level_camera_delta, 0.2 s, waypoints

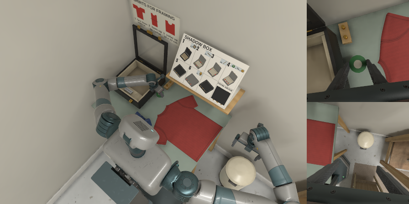R 412 1286 381, 0 100 0, 78 0 -63, 128. L -82 1488 924, 17 97 15, 67 0 -75, 58. Base. Camera 1565, -8 87 49, 100 9 0

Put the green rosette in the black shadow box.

R500499500501500500500 L480470490500501500490 B500500500
